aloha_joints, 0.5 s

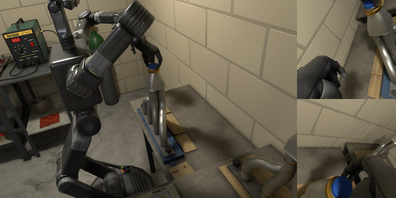R joints 133 18 -106 121 -80 99 -41, 350 -78 420, 3 1 -100, 70 -71 1, 37, tips 16 17 124, 24 71 125, 6 69 123, -10 43 56, -22 42 51. L joints 134 68 -117 129 104 -56 13, 353 193 397, -2 0 -100, -69 72 2, 36, tips 15 -12 124, 15 -81 125, 6 -44 74, -10 -40 66, -21 -39 59. Torso joints 368. Base. Camera 69 -1062 876, 19 82 -53, 94 -31 -13
[2.335, 1.190, -2.040, 2.249, 1.811, -0.984, 0.231, 0.37, 0.015, -0.012, 0.124, 0.015, -0.081, 0.125, 0.006, -0.044, 0.074, -0.010, -0.040, 0.066, -0.021, -0.039, 0.059, 2.320, 0.315, -1.843, 2.106, -1.399, 1.721, -0.713, 0.39, 0.016, 0.017, 0.124, 0.024, 0.071, 0.125, 0.006, 0.069, 0.123, -0.010, 0.043, 0.056, -0.022, 0.042, 0.051, 0.368, 0.000, 0.000, 0.000]

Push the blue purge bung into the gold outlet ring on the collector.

[2.335, 1.189, -2.040, 2.250, 1.810, -0.984, 0.233, 0.37, 0.015, -0.011, 0.124, 0.015, -0.082, 0.125, 0.006, -0.044, 0.074, -0.010, -0.040, 0.066, -0.021, -0.039, 0.059, 2.324, 0.323, -1.836, 2.120, -1.391, 1.721, -0.708, 0.23, 0.019, 0.056, 0.112, 0.022, 0.052, 0.120, 0.005, 0.053, 0.118, -0.010, 0.043, 0.056, -0.021, 0.041, 0.052, 0.368, 0.000, 0.000, 0.000]
